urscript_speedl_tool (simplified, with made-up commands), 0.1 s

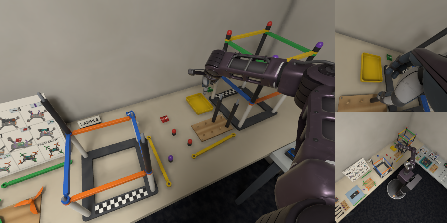R 157 447 551, 0 100 0, 18 0 98, 34, tips 13 16 104, 20 62 106, 5 63 105, -8 34 55, -18 33 50. Base. Head -23 47. Camera 1479, 0 73 68, 100 0 0

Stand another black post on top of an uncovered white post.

speedl(in_tool([-0.180, 0.116, 0.076, 0.01, -0.08, 0.44]), a=5)
rq_move(147)
set_thumb([0.000, 0.000, 0.000])
set_index([0.000, 0.000, 0.000])
set_middle([0.000, 0.000, 0.000])
set_ring([0.000, 0.000, 0.000])
set_little([0.000, 0.000, 0.000])
set_base([0.000, 0.000, 0.00])
set_head([0.00, 0.00])
